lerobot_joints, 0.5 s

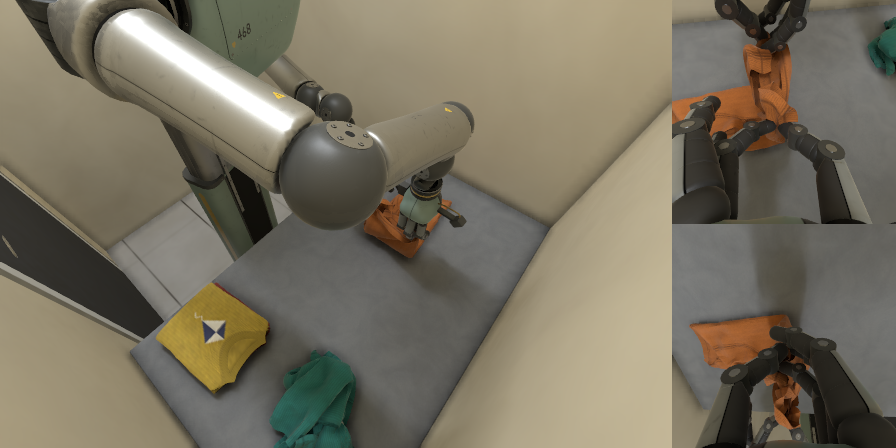R joints 82 14 -109 93 -65 -11 -88, 485 -14 153, 6 6 -100, -25 -97 -8, 0, tips 0 -4 144, 23 -6 144, 0 13 148, -23 -3 144. L joints -34 8 -32 129 16 -53 70, 354 21 151, 58 -34 -74, -50 -87 0, 1, tips 0 2 143, 23 -77 145, 0 -16 145, -23 -77 145. Torso joints 907. Base. Camera 510 -474 785, -26 51 -82, 90 44 -2
{"right_j1.pos": 82.2, "right_j2.pos": 14.1, "right_j3.pos": -109.0, "right_j4.pos": 92.9, "right_j5.pos": -65.0, "right_j6.pos": -11.4, "right_j7.pos": -87.7, "right_grip.pos": 0, "right_thumb_x.pos": 0.0, "right_thumb_y.pos": -4.3, "right_thumb_z.pos": 143.6, "right_index_x.pos": 23.0, "right_index_y.pos": -6.1, "right_index_z.pos": 143.9, "right_middle_x.pos": 0.0, "right_middle_y.pos": 12.8, "right_middle_z.pos": 147.6, "right_ring_x.pos": -23.0, "right_ring_y.pos": -2.5, "right_ring_z.pos": 143.8, "left_j1.pos": -33.8, "left_j2.pos": 7.6, "left_j3.pos": -32.5, "left_j4.pos": 129.2, "left_j5.pos": 15.9, "left_j6.pos": -52.6, "left_j7.pos": 70.2, "left_grip.pos": 1, "left_thumb_x.pos": 0.0, "left_thumb_y.pos": 2.0, "left_thumb_z.pos": 143.4, "left_index_x.pos": 23.0, "left_index_y.pos": -77.4, "left_index_z.pos": 144.9, "left_middle_x.pos": 0.0, "left_middle_y.pos": -16.3, "left_middle_z.pos": 144.7, "left_ring_x.pos": -23.0, "left_ring_y.pos": -77.3, "left_ring_z.pos": 145.1, "t1.pos": 906.9, "forward.pos": 0.0, "left.pos": 0.0, "turn_left.pos": 0.0}

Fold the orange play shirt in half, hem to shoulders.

{"right_j1.pos": 82.7, "right_j2.pos": 9.8, "right_j3.pos": -107.4, "right_j4.pos": 89.4, "right_j5.pos": -65.7, "right_j6.pos": -10.6, "right_j7.pos": -86.2, "right_grip.pos": 0, "right_thumb_x.pos": 0.0, "right_thumb_y.pos": 4.2, "right_thumb_z.pos": 139.3, "right_index_x.pos": 23.0, "right_index_y.pos": -5.6, "right_index_z.pos": 143.8, "right_middle_x.pos": 0.0, "right_middle_y.pos": 2.6, "right_middle_z.pos": 144.0, "right_ring_x.pos": -23.0, "right_ring_y.pos": -3.4, "right_ring_z.pos": 143.9, "left_j1.pos": -34.7, "left_j2.pos": 8.5, "left_j3.pos": -30.9, "left_j4.pos": 132.4, "left_j5.pos": 20.2, "left_j6.pos": -53.6, "left_j7.pos": 67.1, "left_grip.pos": 0, "left_thumb_x.pos": 0.0, "left_thumb_y.pos": -8.0, "left_thumb_z.pos": 138.2, "left_index_x.pos": 23.0, "left_index_y.pos": -78.0, "left_index_z.pos": 144.7, "left_middle_x.pos": 0.0, "left_middle_y.pos": -1.7, "left_middle_z.pos": 139.4, "left_ring_x.pos": -23.0, "left_ring_y.pos": -77.2, "left_ring_z.pos": 145.2, "t1.pos": 906.8, "forward.pos": 0.1, "left.pos": 0.2, "turn_left.pos": 0.0}
